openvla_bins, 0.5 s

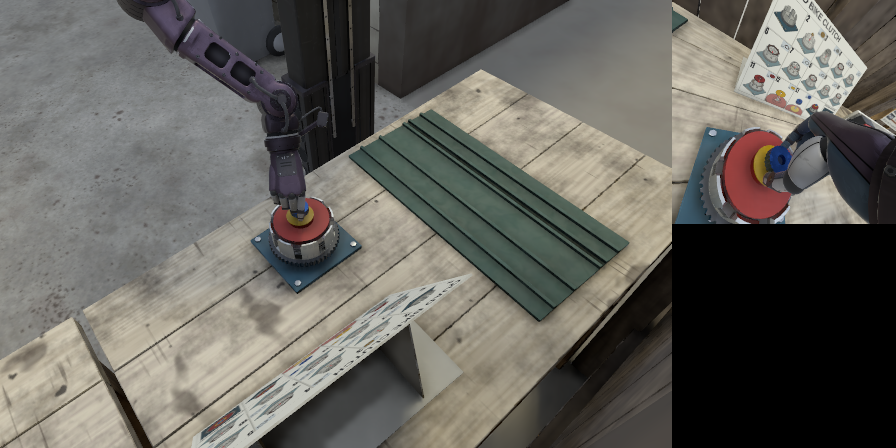R -69 -33 885, 6 62 78, 12 78 -62, 24, tips 14 14 105, 12 63 105, 5 38 59, -9 34 52, -18 33 47. Base. Camera 792, -5 -62 -78

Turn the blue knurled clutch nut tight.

128 128 128 128 128 128 25 118 139 129 139 117 128 128 128 128 128 128 128 128 128 128 128 128 128
